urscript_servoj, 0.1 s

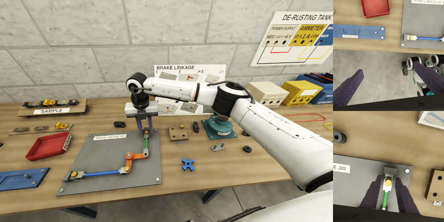R joints 83 11 -84 72 -98 93 71, 522 -34 823, 0 0 -100, -19 -98 0, 34. L joints 139 74 -105 110 114 -115 39, 340 380 1057, 0 0 -100, 0 -100 0, 128. Torso joints 282. Base. Camera 151 -25 1260, 73 -22 -65, -29 -96 0
servoj([1.4488, 0.1995, -1.4600, 1.2553, -1.7090, 1.6172, 1.2400]) # right
rq_move(187) # right
servoj([2.4225, 1.2992, -1.8340, 1.9165, 1.9920, -2.0138, 0.6831]) # left
rq_move(0) # left
set_torso([0.282])
set_base([0.000, 0.000, 0.0000])

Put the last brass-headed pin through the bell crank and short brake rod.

servoj([1.4742, 0.2137, -1.4443, 1.2743, -1.6903, 1.6453, 1.2441]) # right
servoj([2.4231, 1.2995, -1.8338, 1.9174, 1.9924, -2.0140, 0.6839]) # left
set_base([0.000, 0.000, -0.0003])
